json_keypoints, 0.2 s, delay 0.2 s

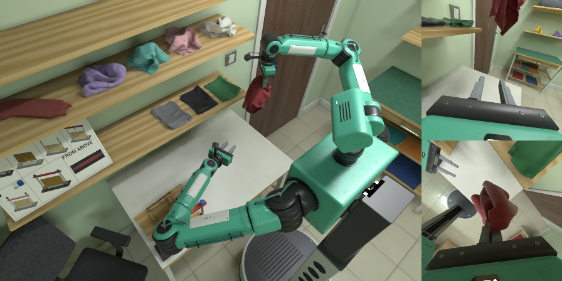R 559 -154 575, -1 0 -100, 84 -55 -1, 3. L 523 74 322, 31 -92 -25, -95 -32 -1, 33. Base. Camera -85 673 1405, 50 -39 -77, -63 -78 -1
{"right": {"points": [560.0, -154.0, 694.8, 549.4, -148.2, 574.8, 568.4, -160.6, 574.7]}, "left": {"points": [486.1, 184.2, 351.5, 498.2, 65.6, 321.6, 548.6, 82.5, 322.2]}, "base": [0.0, 0.0, 0.000]}

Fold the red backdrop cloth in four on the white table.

{"right": {"points": [562.9, -132.2, 653.8, 553.8, -127.0, 533.8, 570.5, -137.9, 533.7]}, "left": {"points": [486.0, 184.2, 351.7, 498.1, 65.6, 321.7, 548.5, 82.5, 322.4]}}
